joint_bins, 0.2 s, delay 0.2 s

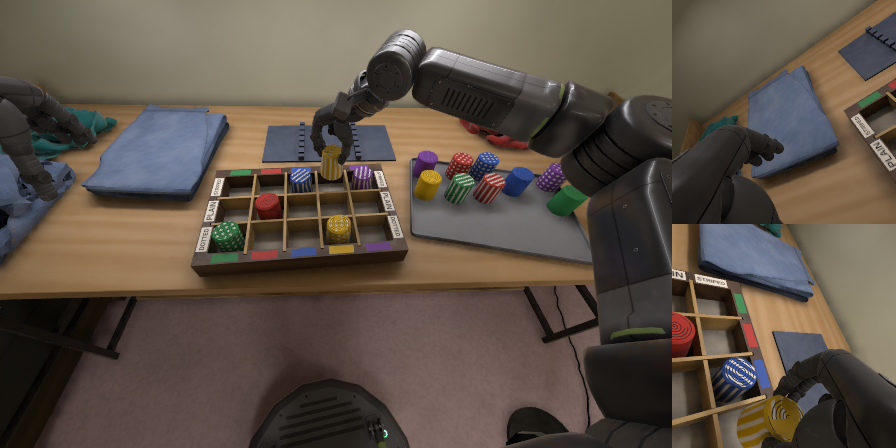R joints 107 38 -90 90 87 -59 14, 600 -106 128, 0 0 -100, 77 64 0, 35, tips 15 21 124, 23 70 125, 6 72 125, -10 40 65, -21 40 58. L joints 100 61 -57 113 75 -96 46, 497 285 237, 0 0 -100, -100 0 0, 96, tips 15 12 123, 21 -106 124, 4 -106 125, -13 -107 122, -28 -104 102. Torso joints 183. Base. Head -11 43. Camera 154 -16 467, 59 -14 -79, -19 -98 3

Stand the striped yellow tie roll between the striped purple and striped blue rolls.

119 129 126 130 120 136 130 86 128 128 128 128 128 128 128 128 128 128 128 128 128 128 128 128 128 128 128 128 128 128 255 128 128 128 128 128 128 128 128 128 128 128 128 128 128 128 128 128 128 128 128 128
